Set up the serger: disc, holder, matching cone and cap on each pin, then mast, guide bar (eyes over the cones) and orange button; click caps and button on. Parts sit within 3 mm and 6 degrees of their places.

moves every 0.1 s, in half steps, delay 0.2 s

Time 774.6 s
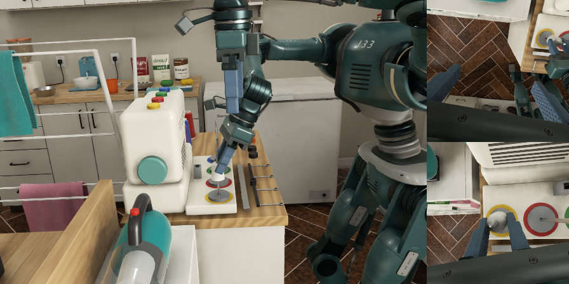C519 R496593462454588492483500599028e528527540 L507537417500600500514500599110e577495395

R501520498e502502494
R500506500500500500500e500502500
Re500498500
hold
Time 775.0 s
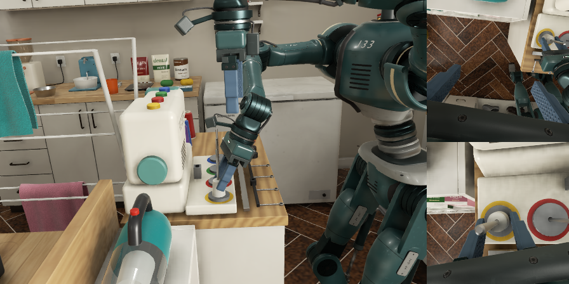C519 R497602462454589492482500598037e528532538 L507537417500600500514500599110e577495395

hold
R500498500
R502498501
R510490503
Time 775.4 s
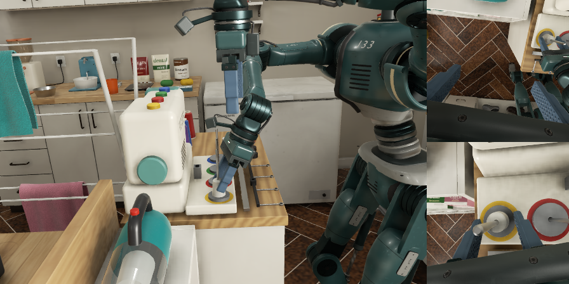C519 R496603462454589492482500598049e528531538 L507537417500600500514500599110e577495395

R522480508
R537470527500496500500
R546468551500494500500
R542478575500490500500
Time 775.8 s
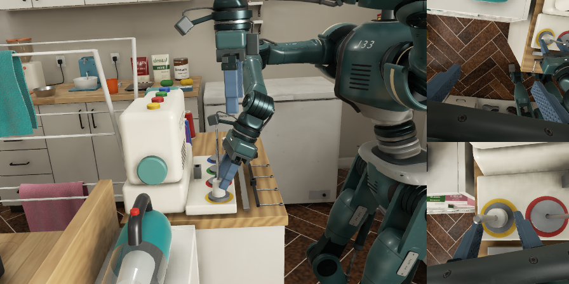C519 R499600463454588492482500598049e528530539 L506537417500600500514500599110e577495395

R534494592500488500500
R526506601501486498500
R525508603501486498500
R525508603501486498500
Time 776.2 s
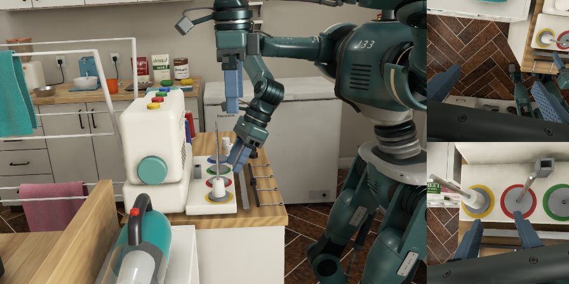C519 R507596477454588488476500597049e525524555 L507537417500600500514500599110e577495395

R522508603500486500500e517488606
R516510604500486500500e525488608
R512508603501484498500
R506508603503484500500
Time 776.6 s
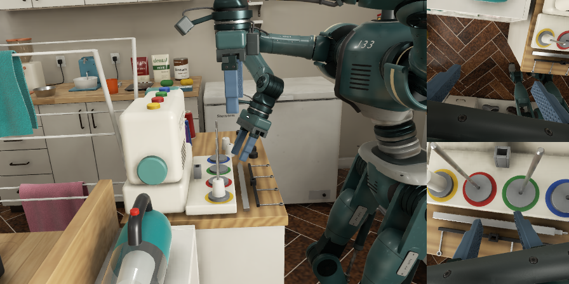C519 R512597499456588484465500594049e526522578 L507537417500600500514500599110e577495395

R501508604502486501500e556500612
R495508604500486500500e570500611
R488508604501486498500
R484508603501486498500e587524599
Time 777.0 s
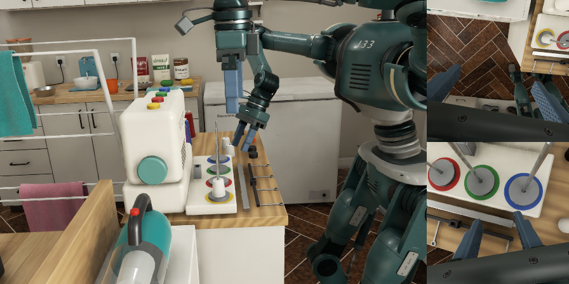C519 R514599521458588479455500589049e535521602 L507537417500600500514500599110e577495395

R481506603500486500500e595534590
R479508604500486500500e599534581
R478508603500486500500e591530559
R479506596503486500500
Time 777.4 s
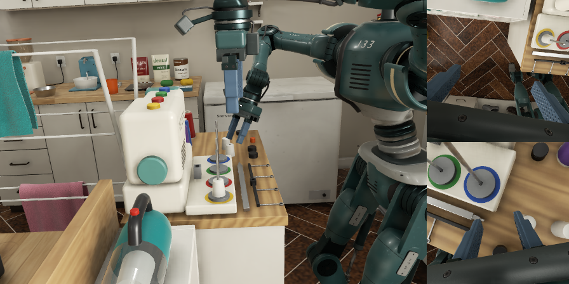C519 R510600543461588474446500584049e554525624 L507537417500600500514500599110e577495395

R481506587503486500500
R485504565500488500500
R490502544
R495502522
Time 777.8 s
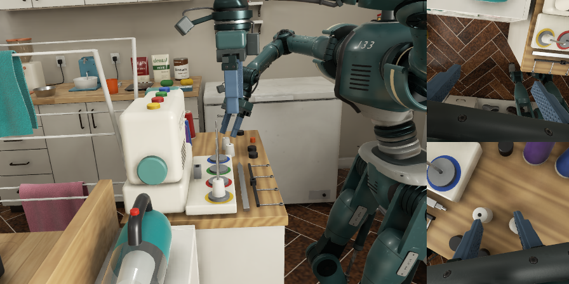C519 R506602563464589471438500578049e571531635 L507537417500600500514500599110e577495395

hold
hold
hold
R500510500502498501500
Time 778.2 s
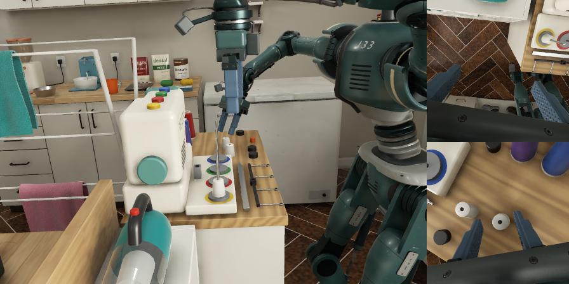C519 R504602569465588470436501577049e575532636 L507537417500600500514500599110e577495395

R500520500
R500530500
R500536500
R500534500
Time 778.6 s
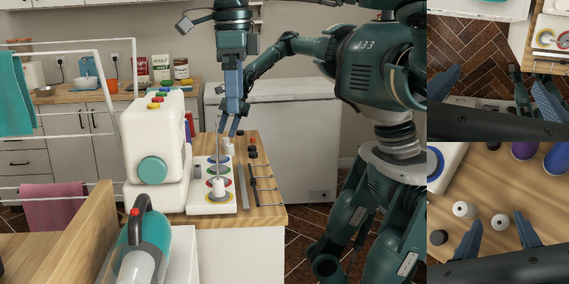C519 R504605569464588470435500576049e574532636 L507537417500600500514500599110e577495395

R500526500500500500475
R500516500
hold
hold
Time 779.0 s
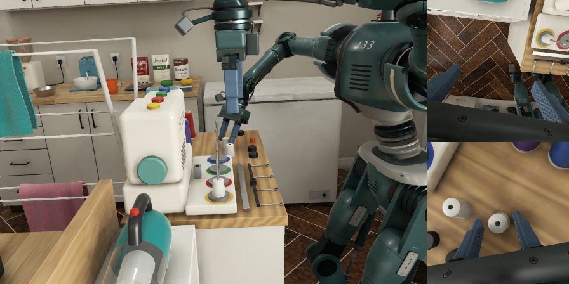C519 R504612569465589470435500576042e572533635 L507537417500600500514500599110e577495395

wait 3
R500500500500500500493
R500500500500500500504
hold
hold
R500484500
R501466496
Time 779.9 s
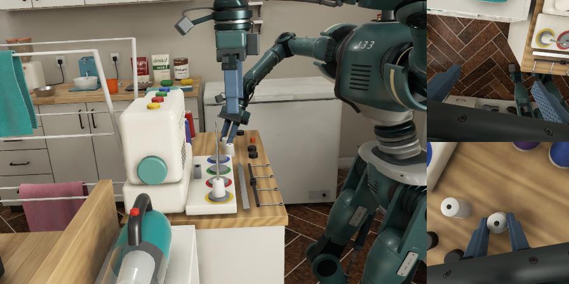C519 R504612569464588470435500576028e572533635 L507537417500600500514500599110e577495395

R505442481500504500500
R512428460500508500500
R518432437500510500500
R524446416500514500500
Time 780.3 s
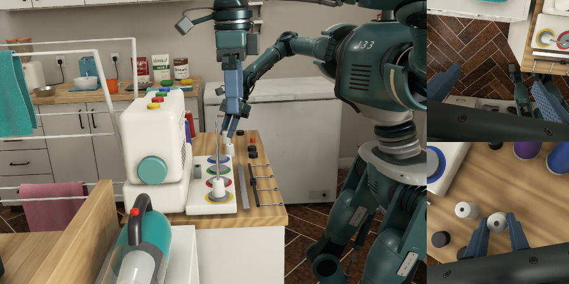C519 R505603567464588471437500577028e573532636 L507537417500600500514500599110e577495395

R527458406500516500500
R527462403500516500500
R524464401500518500500
R520464400500518500500
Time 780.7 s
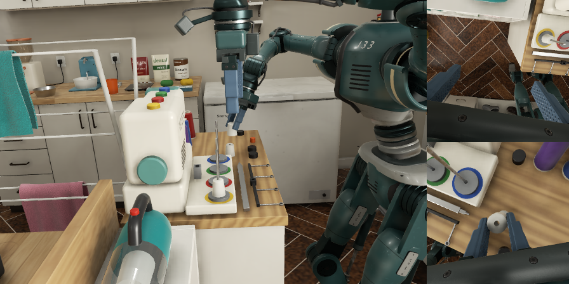C519 R510592549461589475445499583028e564528631 L507537417500600500514500599110e577495395

R512464399498518499500e408462407
R508462398498518499500e417454399
R500462399499518502500
R492462398499518502500
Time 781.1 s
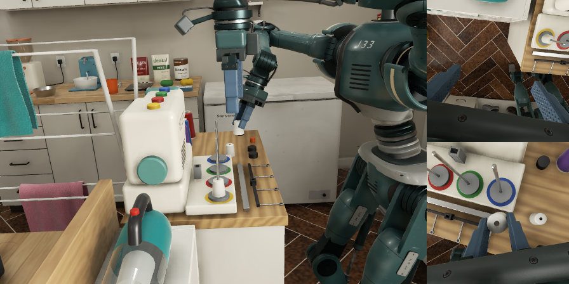C519 R514584528458589480456499590028e545521615 L506537417500600500514501599110e577495395

R484462399498518499500
R480462401498516499500e464472389
R476464403500516500500e475472392
R472464405499516502500
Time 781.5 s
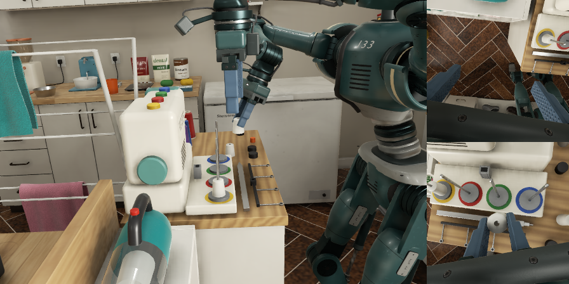C519 R512576507456589486468499595028e532514591 L507537417500600500514501599110e577495395

R459466415499516502500
R449472430499512502500
R447482457500508500500
R454494481
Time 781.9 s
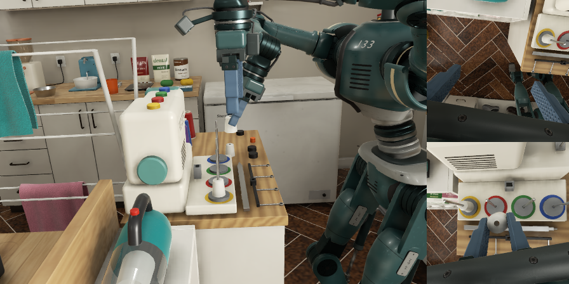C519 R505569488454588491480499598028e528510569 L507537417500600500514500599110e577495395

R467498496
R482500500
hold
hold
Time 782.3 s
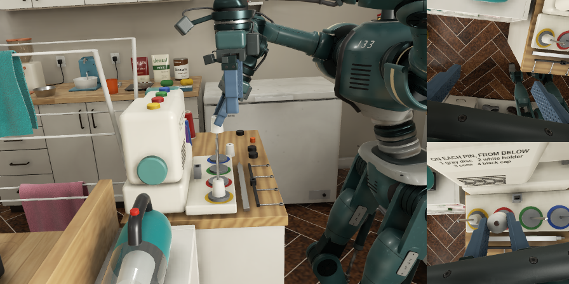C519 R496567483454589493482499598028e527510562 L506537417500600500514500599110e577495395

R499500502
R499500502
hold
hold
R502510501
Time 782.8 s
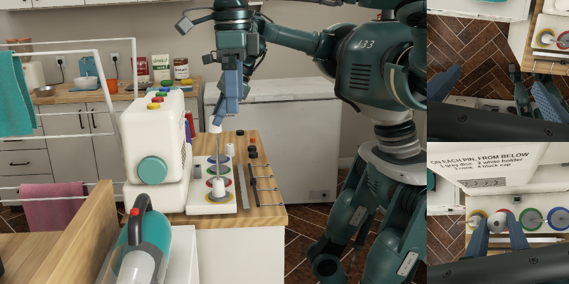C519 R496567483454588492482499598028e527511562 L507537417500600500514500599110e577495395

R503520500
R503524500497502500500
R501522498
R500522500500500500500
R500526500
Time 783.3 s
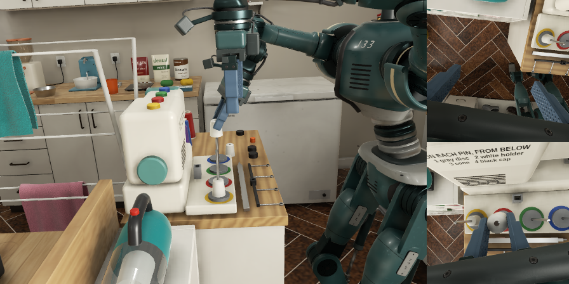C519 R496571483454588492483500599028e527512562 L507537417500600500514500599110e577495395

R500540500
R500558500
R500576500
R500584500e494536492
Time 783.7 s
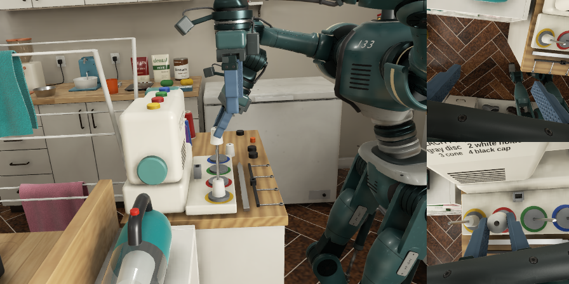C519 R496577483454588492483500599028e526515562 L507537417500600500514500599110e577495395

R500582500
R500574500
R500556500
R500538500500500500521
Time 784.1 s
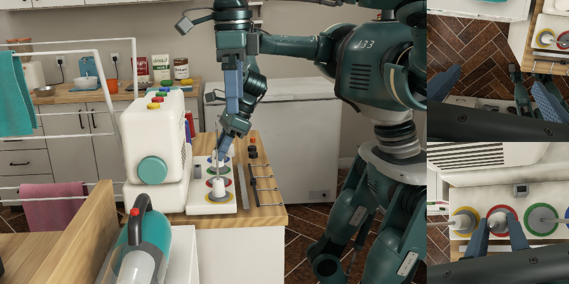C519 R496594483454588492483500598028e525523560 L507537417500600500514500599110e577495395

R500518500
R500508500
R500502500
hold
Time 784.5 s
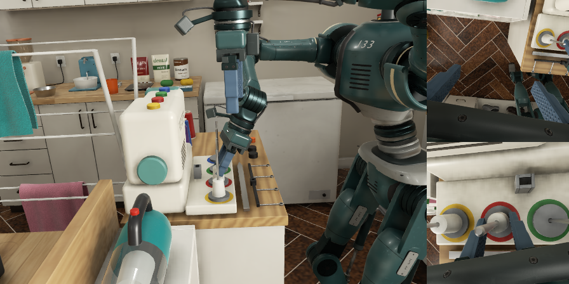C519 R496602483454588492483500598039e524529559 L507537417500600500514500599110e577495395

hold
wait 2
R512490502
R522478508500498500500
R539470524500492500500
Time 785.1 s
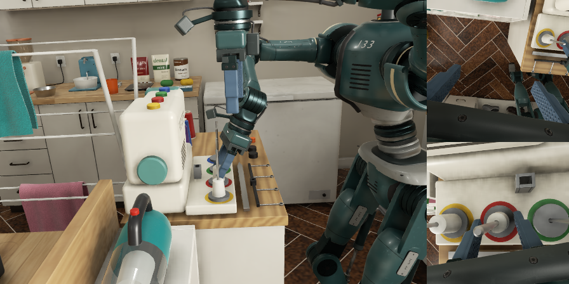C519 R496603483454588492483500598049e524529559 L507537417500600500514500599110e577495395

R551468544500486500500
R552480566500476500500e508470582
R544496582500468500500e515480602
R539508591500466500500e523492614
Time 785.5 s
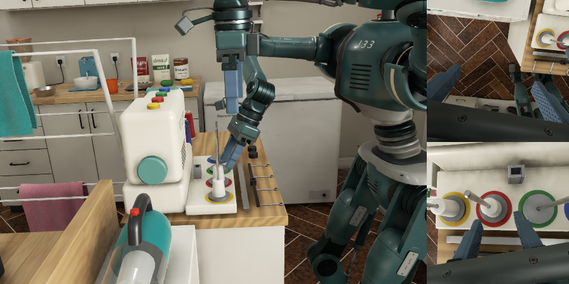C519 R504597488454588490477500597049e524524565 L507537417500600500514500599110e577495395

R534510595500466500500e534496620
R525512595501464498500e546498618
R515512595501464498500e557498616
R504512593500464500500e568500612
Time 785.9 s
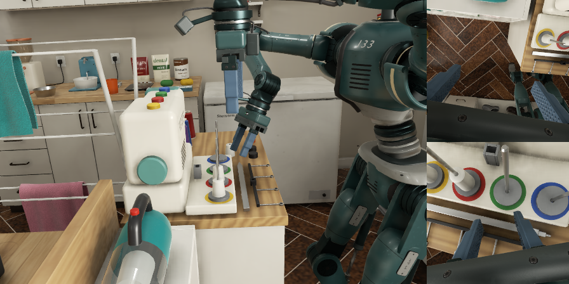C519 R513598507458588478455500589049e529522589 L507537417500600500514500599110e577495395

R495510594500464500500e578504604
R487510595501464498500e586522601
R477508595503466500500e586532588
R474510592502466501500e578530566
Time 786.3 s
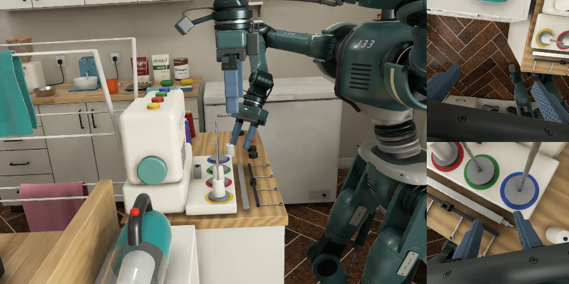C519 R514600527465588468433500574049e543522613 L507537417500600500514500599110e577495395

R476508584500468500500 L500500500
R481506562500476500500
R487504538502484501500
R495504519
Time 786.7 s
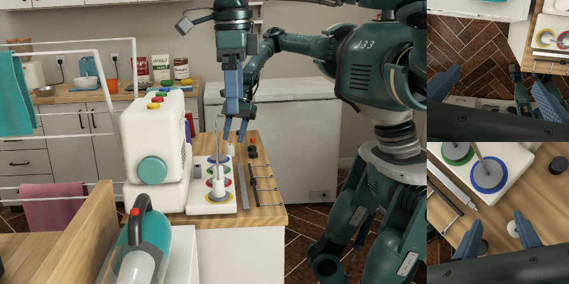C519 R510602544473588462419500558049e560528628 L507537417500600500514500599110e577495395

hold
R499500502500498500500
hold
hold
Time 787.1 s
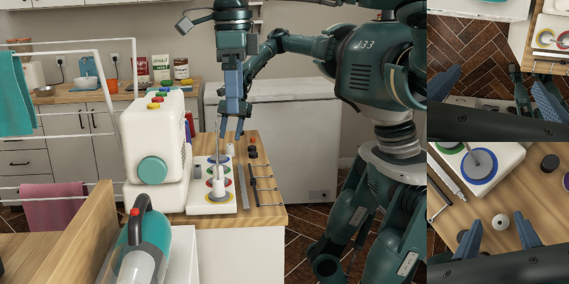C519 R507602552477588459413500550049e563529631 L507537417500600500514500599110e577495395

R501510498
R503520500
R502532501
R502538501500502500500
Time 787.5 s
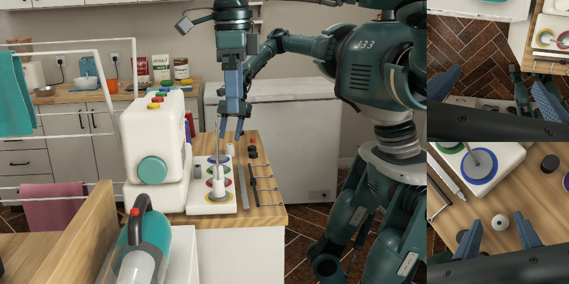C519 R507603551477588459413500549049e563529630 L507537417500600500514500599110e577495395

R500534500
R500526500500500500475e494516498
R500516500e497516497
hold
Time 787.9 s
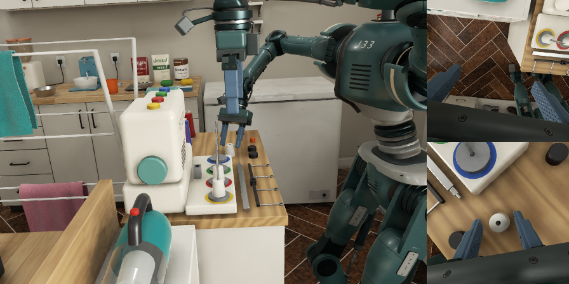C519 R507610552477588459413500550049e561531629 L507537417500600500514500599110e577495395

R500502500
hold
hold
R500484500500506500500
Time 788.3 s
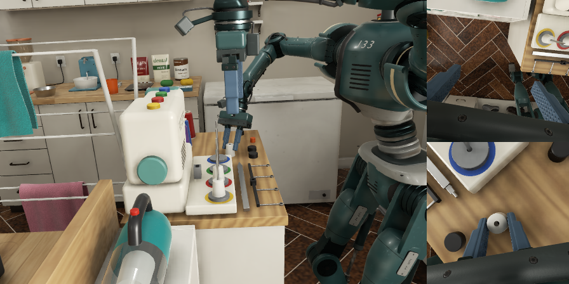C519 R507612552477588459413500550029e561533629 L507537417500600500514500599110e577495395

R498466493500512500500
R497446472500520500500
R496436451501528498500
R496432432501532498500
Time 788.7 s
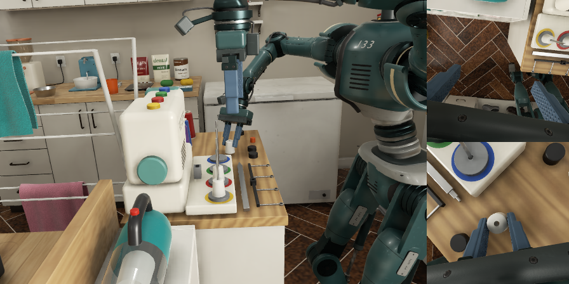C519 R507607551474588461416500555029e561532630 L507537417500600500514500599110e577495395

R498432421500534500500
R499432416499536502500e432460437
R497432418499536502500e433456430
R497434418500534500500e435452419
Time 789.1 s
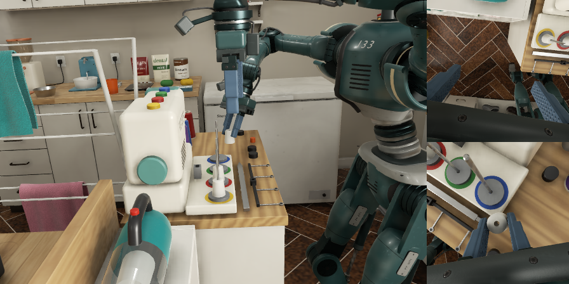C519 R507593536466589468432500573029e553527623 L507537417500600500514501599110e577495395

R497434418498534499500e441452408
R499432416498536499500
R496434419498536499500
R483444432500534500500
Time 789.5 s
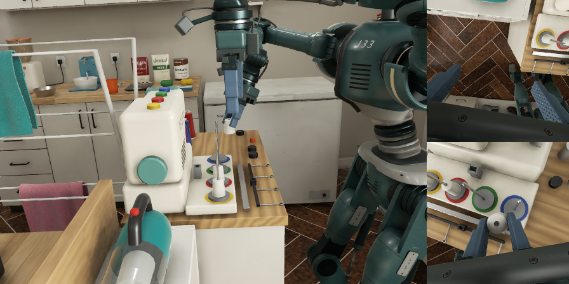C519 R506579518459589478452500588029e539517606 L507537417500600500514501599110e577495395

R466458449500532500500
R459474472500526500500
R460488488500518500500
R470498499499510502500
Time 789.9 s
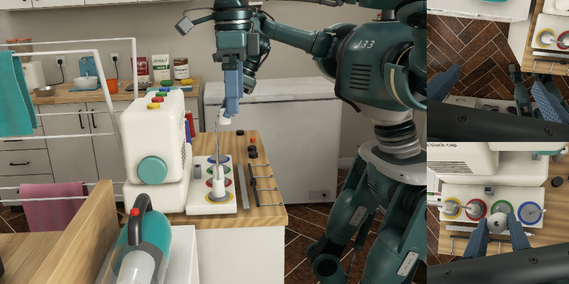C519 R502568505455589489475500597029e532509587 L507537417500600500514500599110e577495395

R483500502499506502500
hold
R498500499
hold
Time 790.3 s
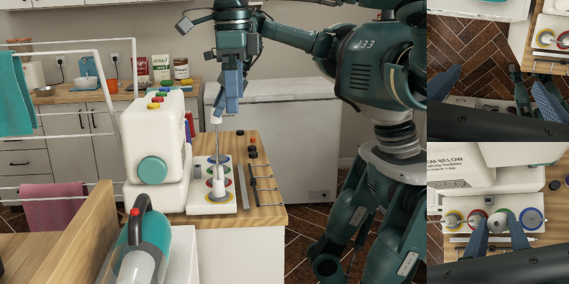C519 R496567505454588492482500598029e531509583 L507537417500600500514500599110e577495395

hold
R500510500
R500520500
R500524500
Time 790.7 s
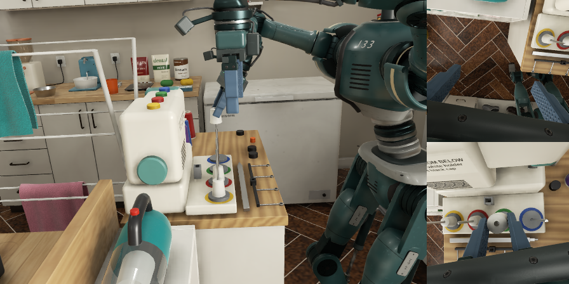C519 R496567505454588492482500598029e531509583 L507537417500600500514500599110e577495395

R500522500
R502522501e498504499
R502526501e497506497
R500540500e494516495
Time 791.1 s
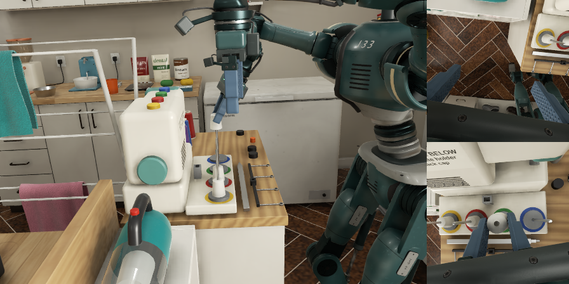C519 R496572505454588492482500598029e530511583 L507537417500600500514500599110e577495395

R500558500e491526495
R500576500
R500584500
R500584500
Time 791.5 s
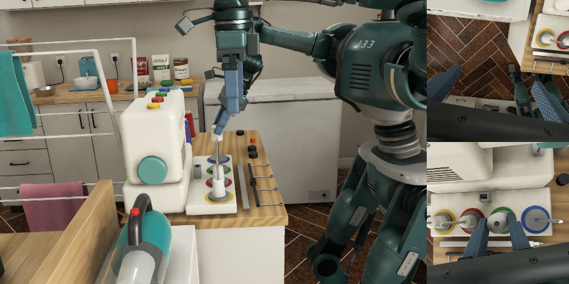C519 R496582505454588492482500598029e529514582 L507537417500600500514500599110e577495395

R500574500
R500556500
R500536500500500500520
R500520500
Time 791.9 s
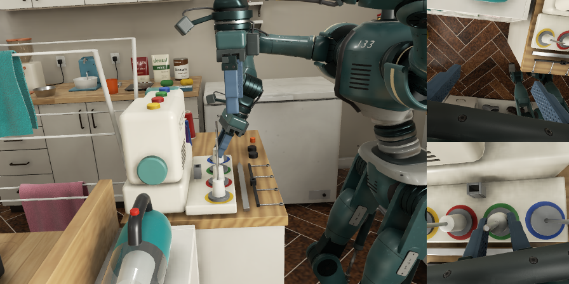C519 R496599505454589492482500598029e526524580 L507537417500600500514500599110e577495395

Re500496497
hold
hold
hold
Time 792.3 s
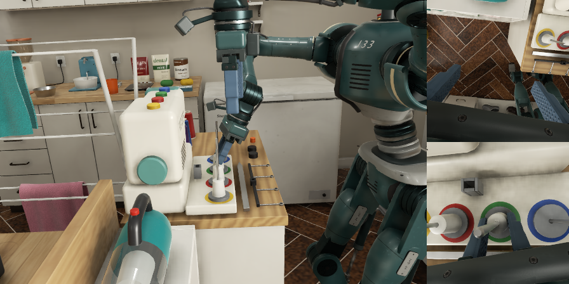C519 R496603504454588492482500598031e526526579 L507537417500600500514500599110e577495395

hold
hold
hold
R500484500
R500464500
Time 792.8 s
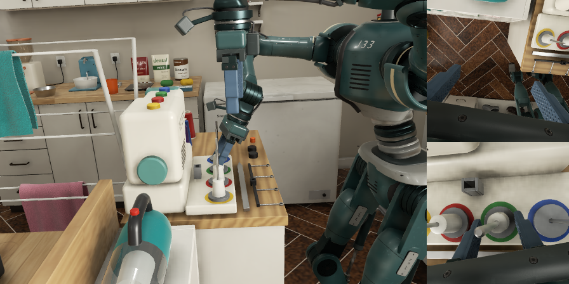C519 R497603504454589492482500598049e526526579 L507537417500600500514500599110e577495395

R500436500
R500414500
R499400504
R501396511e519444521
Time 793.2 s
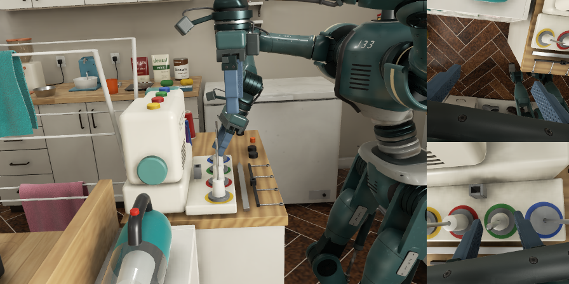C519 R496593505454589492482500598049e526522580 L507537417500600500514500599110e577495395

R499400530500500497500e526444534
R498410550e531458554
R498432576500500497500
R497454593501500496500
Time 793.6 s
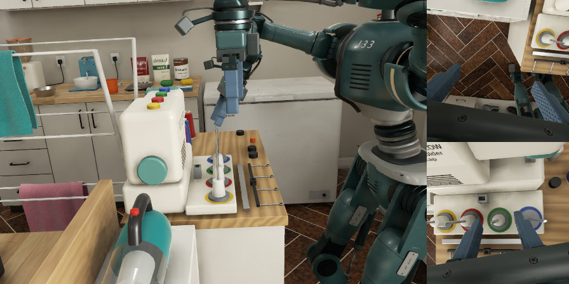C519 R496571509455589492482500598049e531511585 L507537417500600500514500599110e577495395

R495476604
R493494607501500496500
R485510607502500494500
R472520601e545524562
